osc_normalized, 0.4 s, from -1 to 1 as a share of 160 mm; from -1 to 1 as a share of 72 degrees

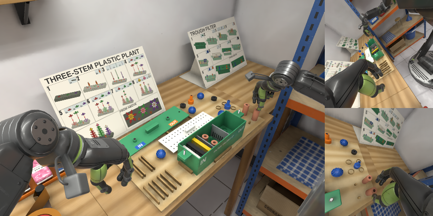R 390 -481 89, -1 0 -100, 65 -76 0, 32, tips 15 23 125, 24 71 125, 6 70 125, -10 40 66, -21 39 59. L 388 183 202, -1 0 -100, -1 100 0, 20, tips 15 -30 124, 24 -64 126, 6 -65 126, -10 -40 66, -21 -39 60. Base. Camera 110 300 614, 59 -54 -60, -67 -74 0

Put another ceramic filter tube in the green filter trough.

[-0.001, 0.004, -0.153, 0.000, 0.000, 0.000, 0.32, 0.000, 0.000, 0.000, 0.000, 0.000, 0.000, 0.000, 0.000, 0.000, 0.000, 0.000, 0.000, 0.000, 0.000, 0.000, 0.000, 0.000, 0.000, 0.000, 0.000, 0.000, 0.59, 0.000, 0.000, 0.000, 0.000, 0.000, 0.000, 0.000, 0.000, 0.000, 0.000, 0.000, 0.000, 0.000, 0.000, 0.000, 0.000, 0.000, 0.000]
